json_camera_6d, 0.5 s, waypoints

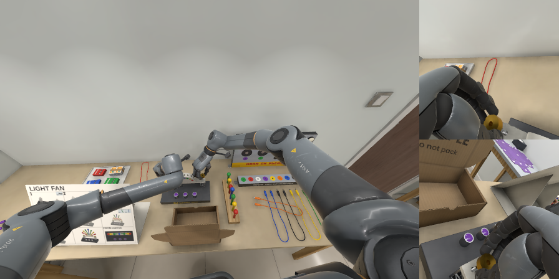R -37 191 749, 0 76 66, -80 39 -45, 17, tips 17 29 123, 25 62 125, 6 62 124, -13 42 56. L -226 193 742, -1 75 66, 81 39 -43, 17, tips 16 -29 123, 25 -62 124, 6 -62 124, -14 -42 56. Base. Camera 782, 0 -74 -67
{"right": {"position": [-0.037, 0.191, 0.749], "rotation": [0.599, 0.523, -0.606, -0.800, 0.395, -0.451], "gripper": 0.017, "thumb": [0.017, 0.029, 0.123], "index": [0.025, 0.062, 0.125], "middle": [0.006, 0.062, 0.124], "ring": [-0.013, 0.042, 0.056]}, "left": {"position": [-0.226, 0.193, 0.742], "rotation": [0.581, -0.534, 0.614, 0.814, 0.386, -0.434], "gripper": 0.017, "thumb": [0.016, -0.029, 0.123], "index": [0.025, -0.062, 0.124], "middle": [0.006, -0.062, 0.124], "ring": [-0.014, -0.042, 0.056]}, "base": [0.000, 0.000, 0.000]}

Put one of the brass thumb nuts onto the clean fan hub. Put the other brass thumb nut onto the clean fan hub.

{"right": {"position": [-0.038, 0.206, 0.760], "rotation": [0.602, 0.498, -0.624, -0.798, 0.382, -0.465], "gripper": 0.002, "thumb": [0.019, 0.049, 0.116], "index": [0.024, 0.051, 0.121], "middle": [0.006, 0.053, 0.120], "ring": [-0.013, 0.043, 0.056]}, "left": {"position": [-0.225, 0.206, 0.751], "rotation": [0.580, -0.523, 0.624, 0.814, 0.399, -0.422], "gripper": 0.002, "thumb": [0.019, -0.048, 0.117], "index": [0.024, -0.053, 0.121], "middle": [0.006, -0.052, 0.120], "ring": [-0.013, -0.042, 0.056]}, "base": [0.000, 0.000, 0.000]}
